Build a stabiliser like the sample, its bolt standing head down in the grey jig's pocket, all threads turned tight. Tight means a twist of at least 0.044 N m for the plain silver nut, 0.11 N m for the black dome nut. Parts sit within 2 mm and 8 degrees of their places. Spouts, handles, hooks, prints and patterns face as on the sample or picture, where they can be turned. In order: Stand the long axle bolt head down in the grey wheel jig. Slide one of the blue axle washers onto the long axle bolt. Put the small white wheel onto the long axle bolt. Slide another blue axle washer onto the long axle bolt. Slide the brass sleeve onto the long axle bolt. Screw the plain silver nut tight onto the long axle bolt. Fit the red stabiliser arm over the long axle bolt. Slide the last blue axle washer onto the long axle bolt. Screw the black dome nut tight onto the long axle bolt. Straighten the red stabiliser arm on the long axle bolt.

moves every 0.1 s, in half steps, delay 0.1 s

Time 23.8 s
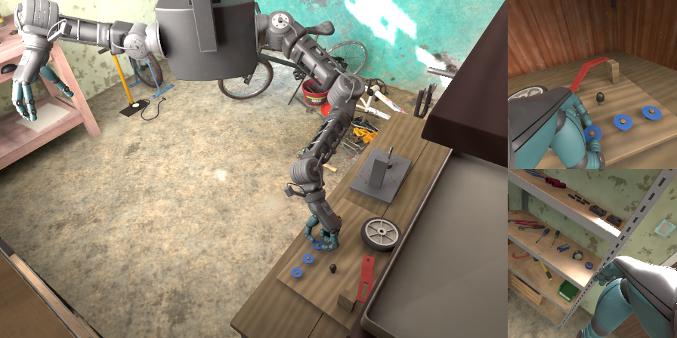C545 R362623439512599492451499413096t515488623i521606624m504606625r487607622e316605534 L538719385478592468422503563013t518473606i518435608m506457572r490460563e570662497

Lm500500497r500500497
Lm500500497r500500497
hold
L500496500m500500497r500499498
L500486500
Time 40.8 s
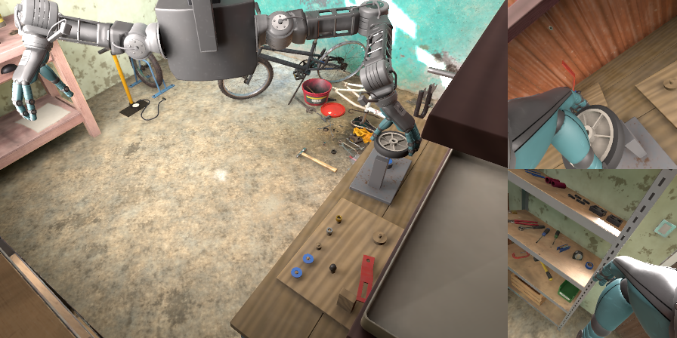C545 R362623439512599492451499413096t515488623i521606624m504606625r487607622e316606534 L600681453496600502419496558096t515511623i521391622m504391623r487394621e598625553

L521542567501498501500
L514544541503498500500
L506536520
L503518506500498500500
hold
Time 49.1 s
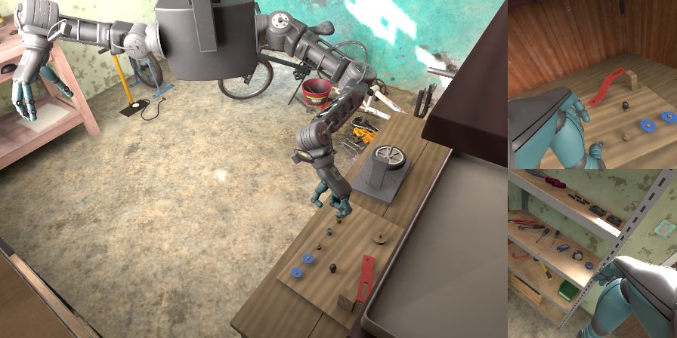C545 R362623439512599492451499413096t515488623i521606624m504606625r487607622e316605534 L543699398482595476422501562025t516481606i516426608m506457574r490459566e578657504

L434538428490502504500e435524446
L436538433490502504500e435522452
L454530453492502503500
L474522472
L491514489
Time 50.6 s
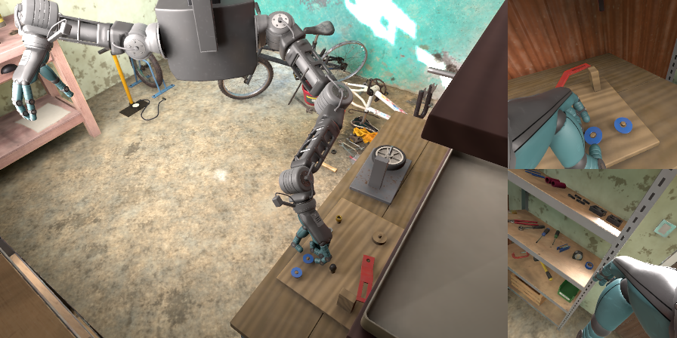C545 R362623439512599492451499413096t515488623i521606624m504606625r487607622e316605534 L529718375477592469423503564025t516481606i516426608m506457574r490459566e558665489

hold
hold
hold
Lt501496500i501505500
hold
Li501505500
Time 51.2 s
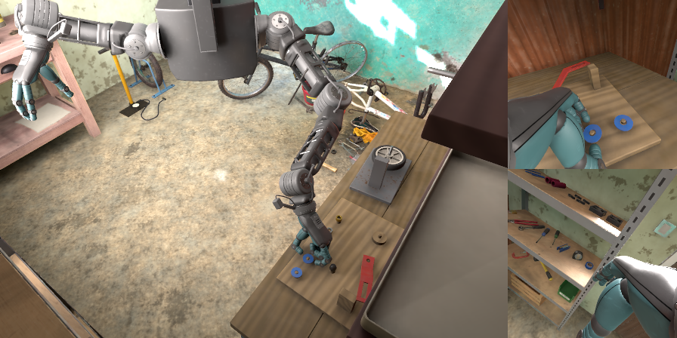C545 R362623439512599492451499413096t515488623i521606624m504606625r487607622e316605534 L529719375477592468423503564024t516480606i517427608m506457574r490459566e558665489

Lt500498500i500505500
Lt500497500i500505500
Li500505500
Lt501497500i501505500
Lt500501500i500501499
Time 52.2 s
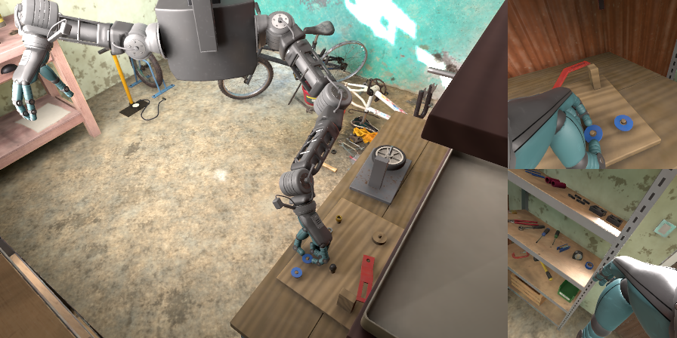C545 R362623439512599492451499413096t515488623i521606624m504606625r487607622e316605534 L529719375477592468423503564014t517475607i518435608m506457571r490459563e558665489

Li501505498m500500497
Lm500500497r500500497
L500496500
L500486500m500499498r500499498
L500470500
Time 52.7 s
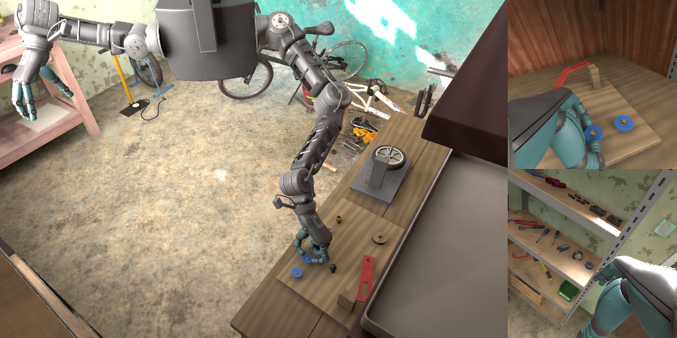C545 R362623439512599492451499413096t515488623i521606624m504606625r487607622e316605534 L529719375477592468423503564014t517474607i517435608m506457567r490459559e558665489

L501456499
L516450515500498500500
L538450545e560478536
L559454571500498500500e580476555
L567458578500498500500e582476568
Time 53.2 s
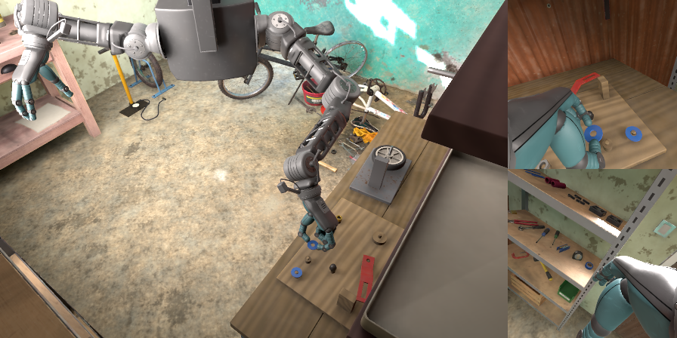C545 R362623439512599492451499413096t515488623i521606624m504606625r487607622e316605534 L534707381478592468423503563014t517474607i517435608m506456566r490458558e565662492

L565460579500498500500e576476573
L567460581501498501500e572466575
L569460581
L568460579500498500500
L565462579500498500500
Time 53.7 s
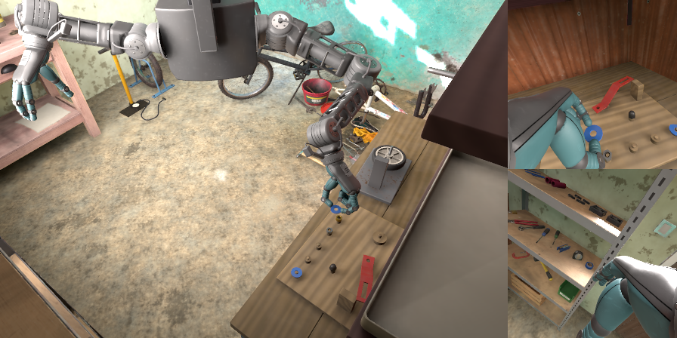C545 R362623439512599492451499413096t515488623i521606624m504606625r487607622e316606534 L552695402478592467421503562014t517474607i517435608m506456566r490458558e585654512

L565460579501498501500
L568460579503498500500
L568460579501498499500
L567464581500498500500
L567470581501498501500
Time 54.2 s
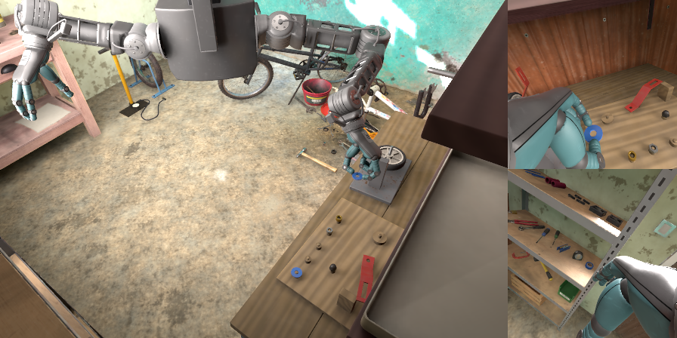C545 R362623439512599492451499413096t515488623i521606624m504606625r487607622e316606534 L570685423479592467420504560014t517474607i517435608m506456566r490458558e597639535

L571480582501498501500
L572490583500498500500
L571498585500496500500e485426591
L571498585e476432585
L570506583501498501500e472438578
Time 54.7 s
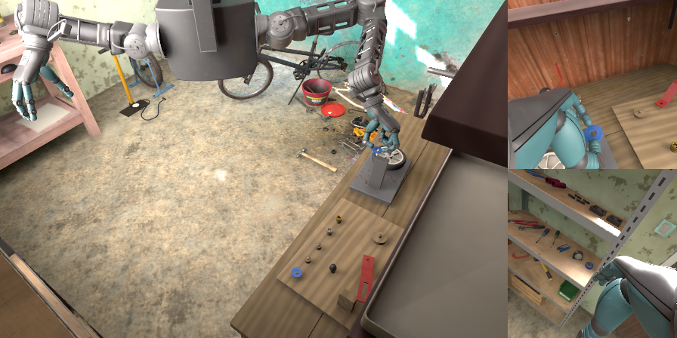C545 R362623439512599492451499413096t515488623i521606624m504606625r487607622e316606534 L588681446480592466418503558014t517474607i517435608m506456566r490458558e597618561

L570518583e470450568
L561540572500498500500
L549562558
L533566540500498500500
L522550524
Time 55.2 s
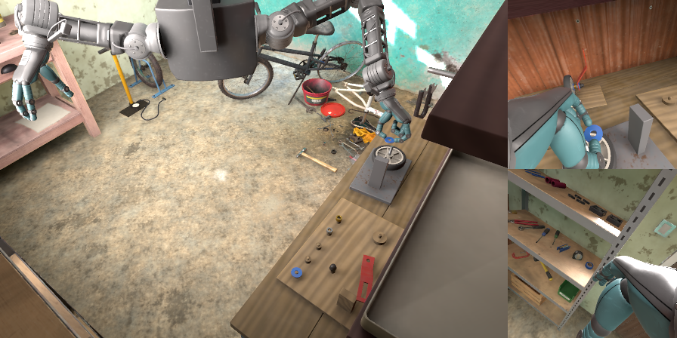C545 R362623439512599492451499413096t515488623i521606624m504606625r487607622e316606534 L604691465480592466418503557014t517474607i517435608m506456566r490458558e591608577

L512528511
L504512504
hold
hold
hold
L506502497
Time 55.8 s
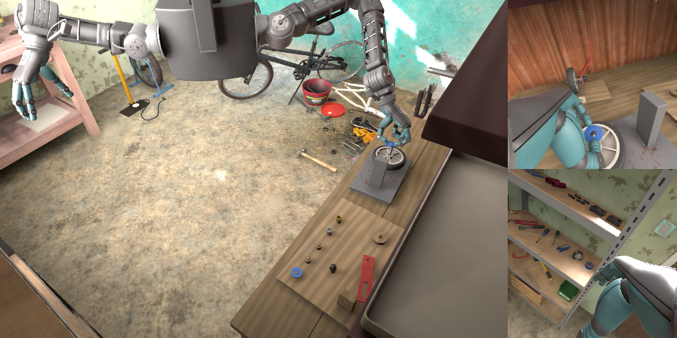C545 R362623439512599492451499413096t515488623i521606624m504606625r487607622e316605534 L606696467480592466417503556014t517474607i517435608m506456566r490458558e591609577

L510506496
L507506496
L503508497
L504510499
L503508500
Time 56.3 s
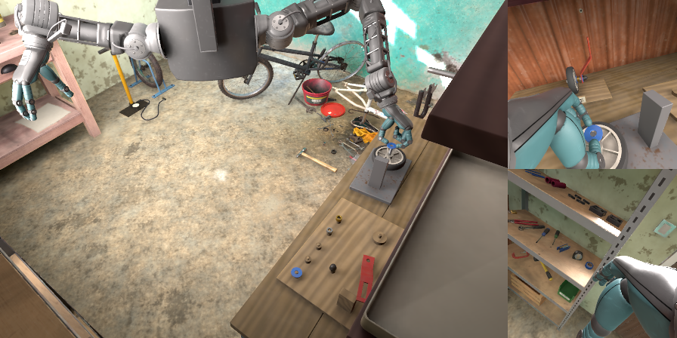C545 R362623439512599492451499413096t515488623i521606624m504606625r487607622e316605534 L608698467480592466417503556014t517474607i517435608m506456566r490458558e592610576

L500504500
hold
L500502500
hold
hold
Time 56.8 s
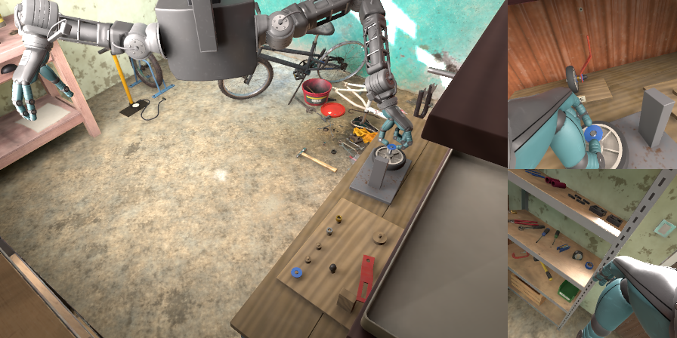C545 R362623439512599492451499413096t515488623i521606624m504606625r487607622e316605534 L608699467480592466417503556014t517474607i517435608m506456566r490458558e592611575

hold
L500512500
L500526500
L500530500
L500528500
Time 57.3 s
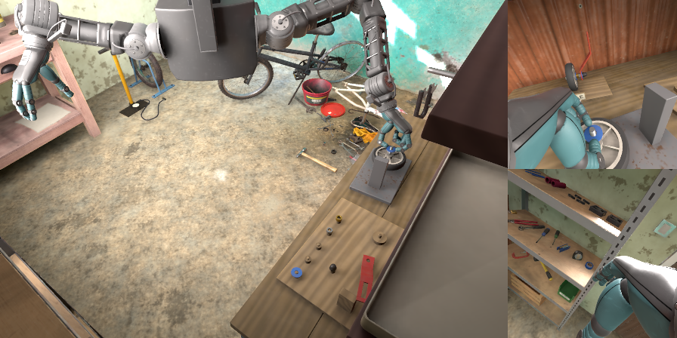C545 R362623439512599492451499413096t515488623i521606624m504606625r487607622e316605534 L608702467480592466417503556014t517474607i517435608m506456566r490458558e593612574

L500522500
L500516500
L500508500
hold
hold
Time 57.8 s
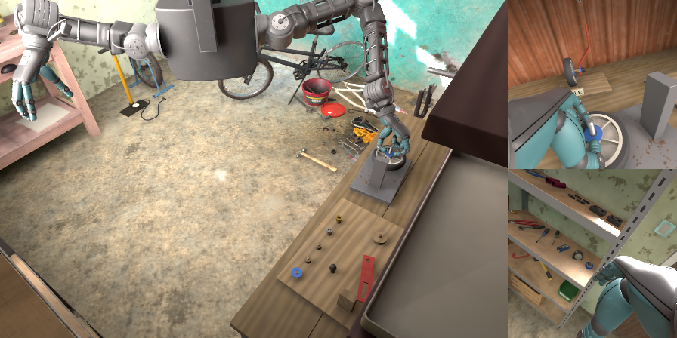C545 R362623439512599492451499413096t515488623i521606624m504606625r487607622e316605534 L608707467480592466417503556014t517474607i517435608m506456566r490458558e594615573

hold
Lt499499499i500502500
Lt499500500i500501500
Lt500502500i500498500
Lt500505500i500496499
Lt500508501i499490500m500500502r500501502
Lt500505500i499492500m500501505r500501505
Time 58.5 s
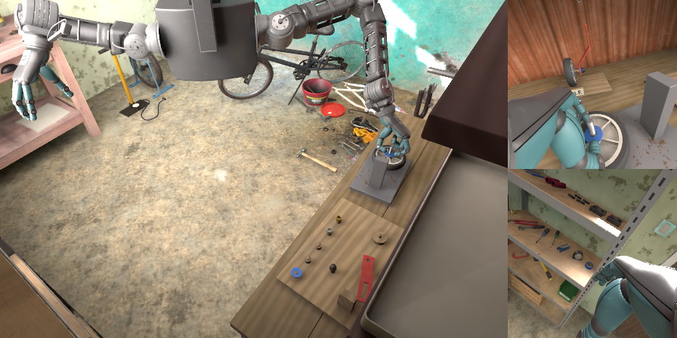C545 R362623439512599492451499413096t515488623i521606624m504606625r487607622e316605534 L608707467480592466417503556017t517476607i517433608m506456566r490458558e594615573

Lm500500506r500501506
Lt500500499i500499499m500500505r500500505
L500494500m500500504r500500503
L500484500
L500468500
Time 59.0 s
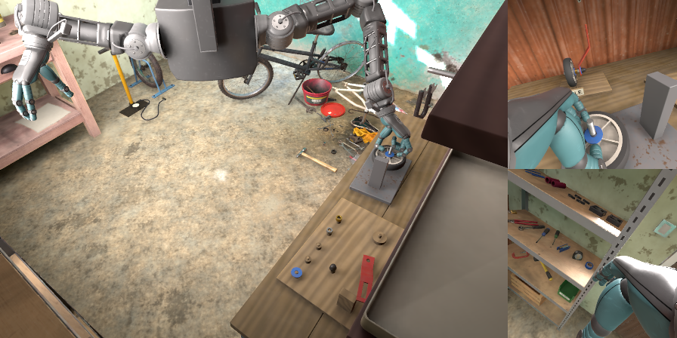C545 R362623439512599492451499413096t515488623i521606624m504606625r487607622e316605534 L608706467480592466417503556025t517481607i517425608m506456573r490460565e594615573

L500450500
L496440496
L488440489
L486450483
L484466482
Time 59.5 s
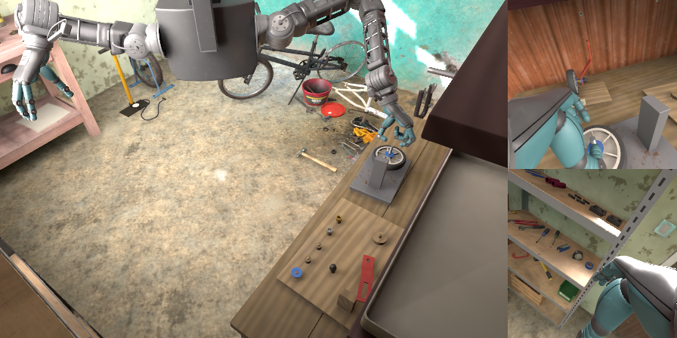C545 R362623439512599492451499413096t515488623i521606624m504606625r487607622e316605534 L607693466480592466417503556025t517481607i517425607m506456574r490460566e591608576

L490482487
hold
hold
hold
L494486494t500495500i500505500
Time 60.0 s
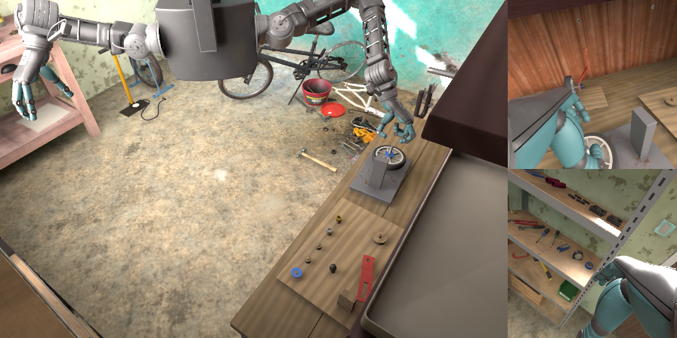C545 R362623439512599492451499413096t515488623i521606624m504606625r487607622e316605534 L605689463480592466417503556025t517481607i517425607m506456574r490460566e591607576

L486472486
L467464468t500496500
L448464450500502500500t500500499
L432476432500504500500t500500499
L425492425500504500500t500501500i500502500
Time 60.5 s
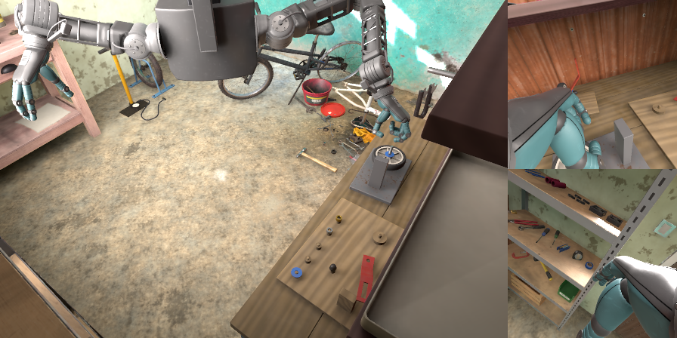C545 R362623439512599492451499413096t515488623i521606624m504606625r487607622e316605534 L596681455480592466418503557019t517477606i517430607m506456574r490460566e593609573

L422500422500504500500t500499500i500503499m500500497r500500498
L422504422i500499500m500500501r500500501
L424516424500502500500m500500501r500500501
L424530427500504500500
L429546432
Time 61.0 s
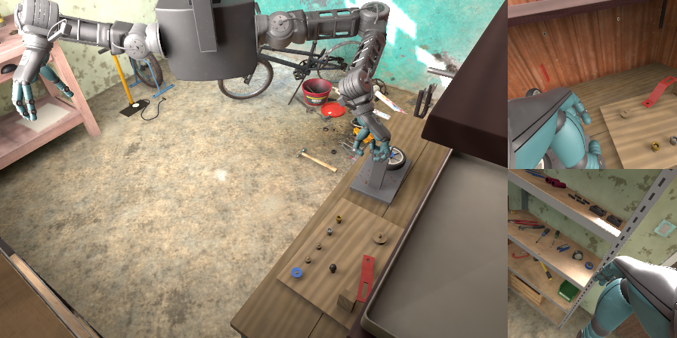C545 R362623439512599492451499413096t515488623i521606624m504606625r487607622e316605534 L576683434479592467420503559018t517476606i517430607m506456574r490460566e599626552

L434558436499504499500
L437566439
L441570440500502500500
L444568443500502500500e469558431
L447564449500504500500
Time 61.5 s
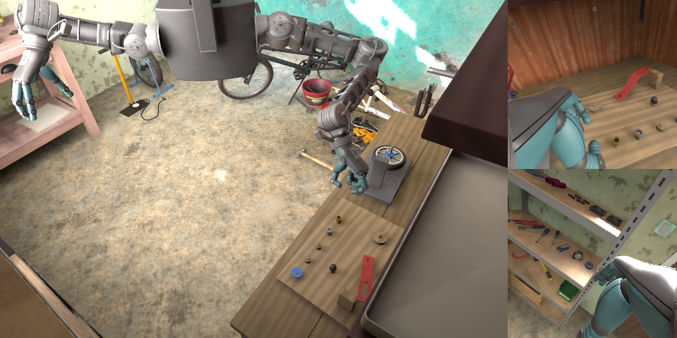C545 R362623439512599492451499413096t515488623i521606624m504606625r487607622e316605534 L559700417478592468421503562018t517476606i517430607m506456574r490460566e594647530

L463550464
L483538483
L496518496
hold
hold
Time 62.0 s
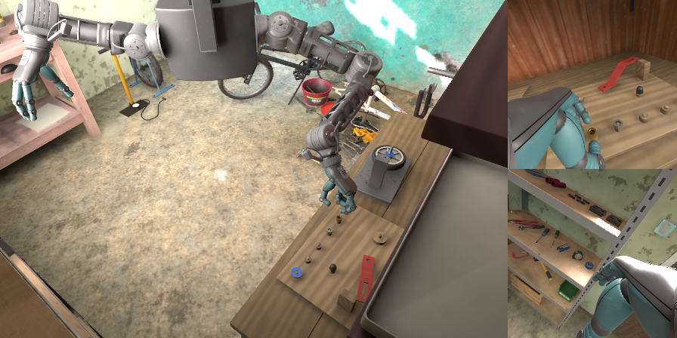C545 R362623439512599492451499413096t515488623i521606624m504606625r487607622e316605534 L552710411478592468422503563018t517476606i517430607m506456574r490460566e589655520

L500500500
L501502499
L507508496
L513518490
L517530486
L518536487
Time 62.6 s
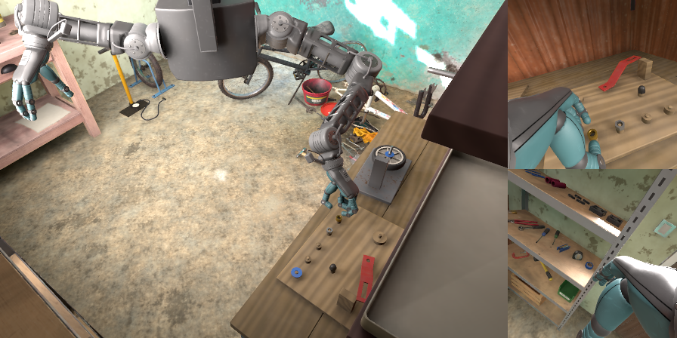C545 R362623439512599492451499413096t515488623i521606624m504606625r487607622e316605534 L554712409478592468422503563018t517476606i517430607m506456574r490460566e588656520

L511532491
L506522497
L501512499
hold
hold
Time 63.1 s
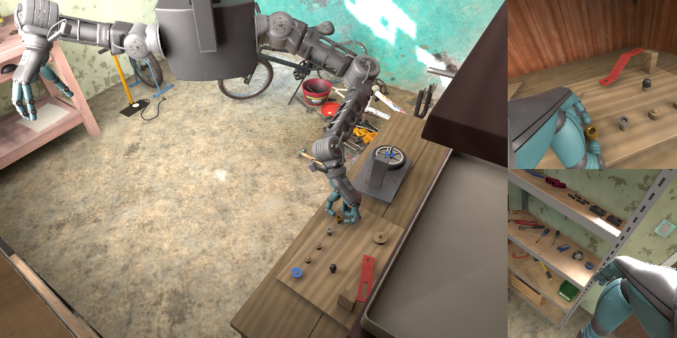C545 R362623439512599492451499413096t515488623i521606624m504606625r487607622e316605534 L556719408478592468422503563018t517476606i517430607m506456574r490460566e587658519

hold
Lt501496500i501505500
hold
Li500505500
Lt500498500i500505500
Li500505500
Lt500498500i501505500
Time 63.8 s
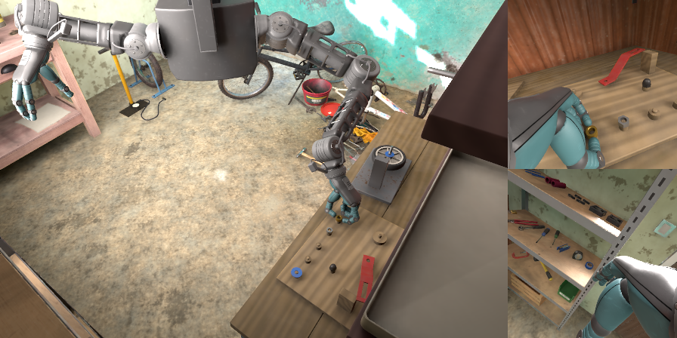C545 R362623439512599492451499413096t515488623i521606624m504606625r487607622e316605534 L556719408478592468422503563011t518472606i518435608m506456574r490460566e587658519

Lt500497500i501505500
Lt500496500i500505500
Lt500501500i500501500
Lt500499499i500502498m500500498r500500498
Lm500500497r500500497
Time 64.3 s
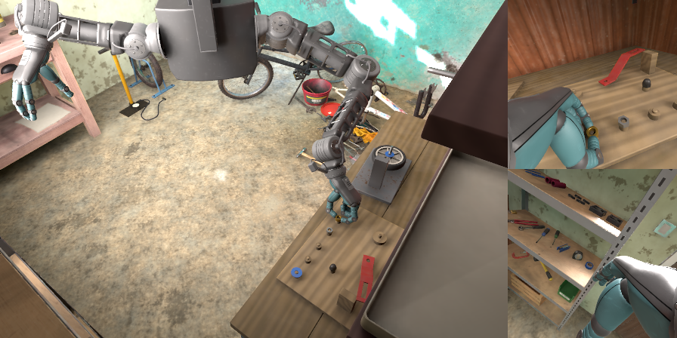C545 R362623439512599492451499413096t515488623i521606624m504606625r487607622e316605534 L556719408478592468422503563006t517470607i518440608m506456574r490460566e587658519

Lt501496499i501503499m500500497
Lm500500497r500500497
Lm500500497r500500497
Lt500498499m500500497
L500496500i500504498r500499498
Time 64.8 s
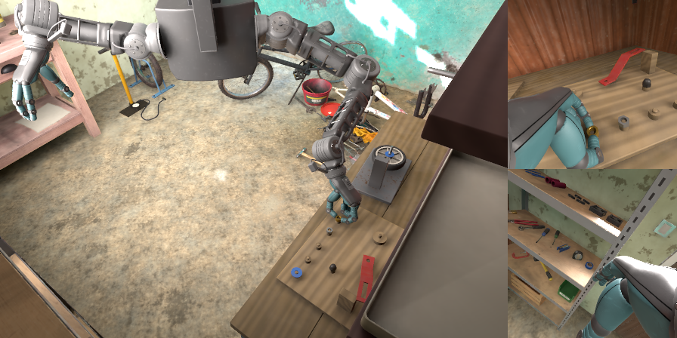C545 R362623439512599492451499413096t515488623i521606624m504606625r487607622e316605534 L556719408478592468422503563005t518468606i519440608m506456570r490459562e587658519

L500486500
L500470500
L500456500m500500499
L512442511
L528430532500498500500r500500499
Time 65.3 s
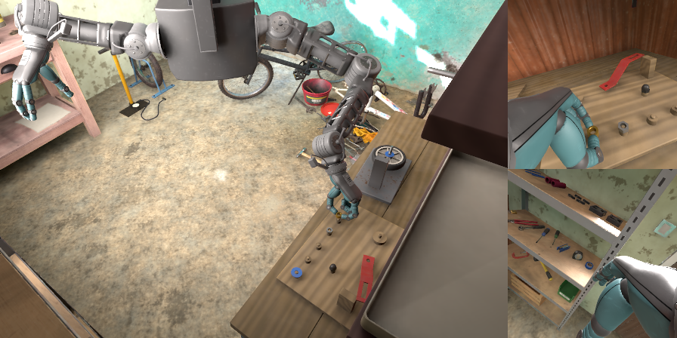C545 R362623439512599492451499413096t515488623i521606624m504606625r487607622e316605534 L556713408478592468422503563005t518468607i518440608m506456568r490459560e588657519

L543426550500496500500
L549428558
L552428561500498500500
L554428563500498500500
L556434565500496500500
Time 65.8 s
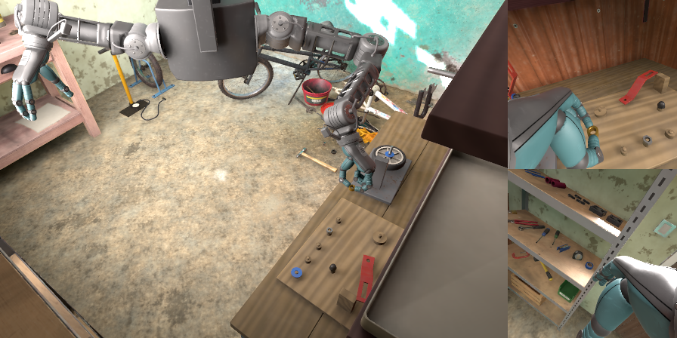C545 R362623439512599492451499413096t515488623i521606624m504606625r487607622e316606534 L566694420479592467421503561005t518468607i518440608m506456567r490459559e596643533

L559446571
L564462575501498501500
L568480579501498501500e493420591
L571494582500498500500e485428594
L572498583500496500500
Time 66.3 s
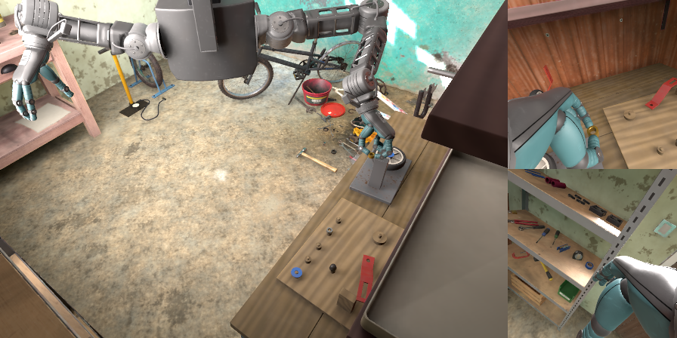C545 R362623439512599492451499413096t515488623i521606624m504606625r487607622e316606534 L583681439479592467419503559005t518468607i518440608m506456567r490459559e598622556

L570506583
L568518579501496501500
L559538571
L549560558500498500500
L536564540
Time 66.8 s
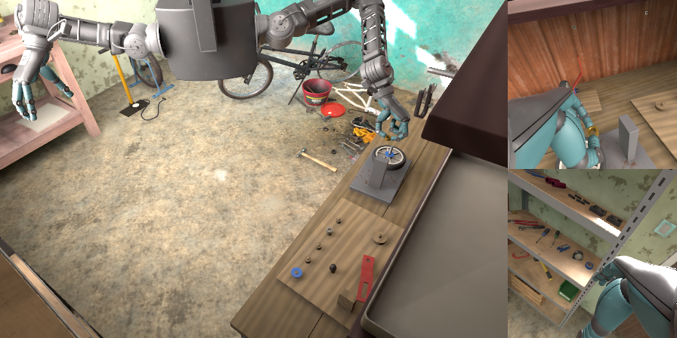C545 R362623439512599492451499413096t515488623i521606624m504606625r487607622e316606534 L601685461480592466417503556005t518468607i518440608m506456567r490459559e591607575

L522548524501498499500
L509528511
L504512504500498500500
hold
hold
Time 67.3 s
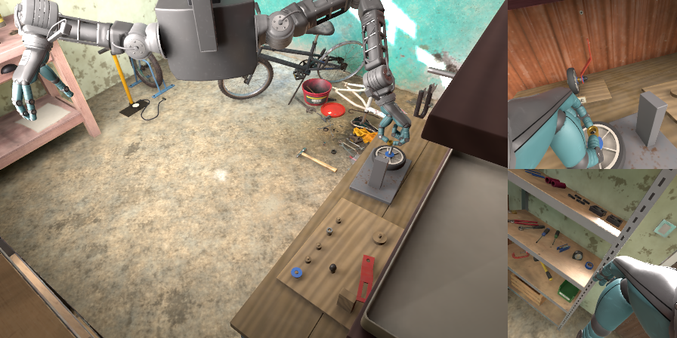C545 R362623439512599492451499413096t515488623i521606624m504606625r487607622e316605534 L606696467480592466417503555005t518468607i518440608m506456567r490459559e591608576

hold
L503504497
L507508496
L508510497
L506510497
L501510499
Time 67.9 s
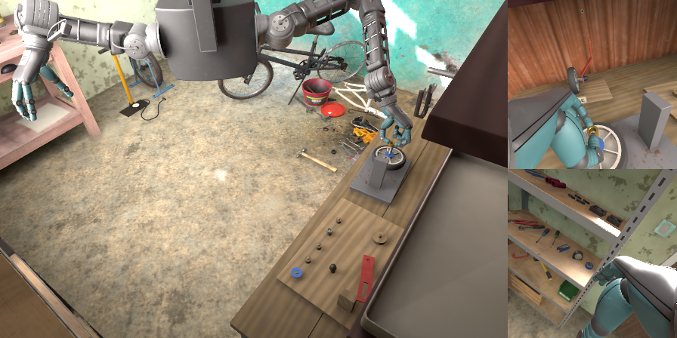C545 R362623439512599492451499413096t515488623i521606624m504606625r487607622e316605534 L608697467481592466417503555005t518468607i518440608m506456567r490459559e592609575

L500508500
hold
L500502500
Lt499499499m500499499
hold
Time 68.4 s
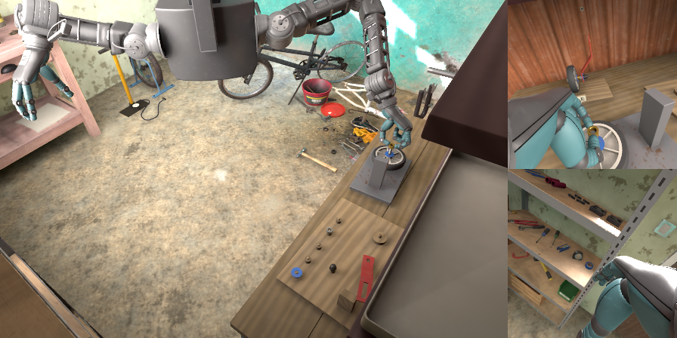C545 R362623439512599492451499413096t515488623i521606624m504606625r487607622e316605534 L608699467481592466417503555005t518468607i518440608m506456567r490459559e592610575

L500502500
L500512500
L500522500
L500526500
L500524500
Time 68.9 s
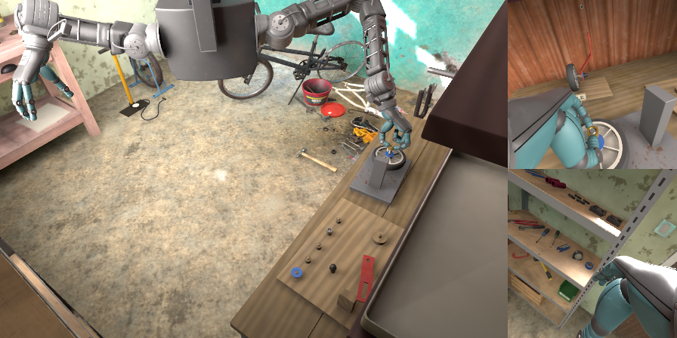C545 R362623439512599492451499413096t515488623i521606624m504606625r487607622e316605534 L608701467481592466417503555005t517468606i518440608m506455566r490459559e593611574

L500522500
L500516500
L500508500
L500502500
hold
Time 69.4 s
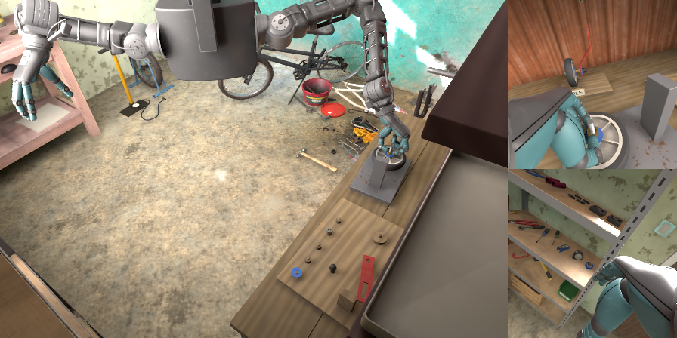C545 R362623439512599492451499413096t515488623i521606624m504606625r487607622e316605534 L608706467480592466417503555005t517468606i518440608m506455566r490459559e594614573

hold
Li501502499
Lt501500500i500501500
Lt500502500i500498500
Lt500505500i499496500
Lt499509501i499489499m500500502r500500502
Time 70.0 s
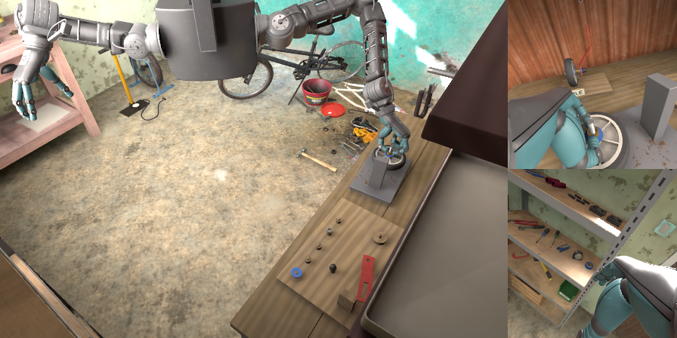C545 R362623439512599492451499413096t515488623i521606624m504606625r487607622e316605534 L608706467480592466417503555006t518469607i518439609m506455566r490459559e594614573

Li499491499m500501505r500501504
Lt499503500m500500505r500501505
Lt500500499i500499500m500501505r500501504
L500494500r500500503
L500484500m500500502r500500502
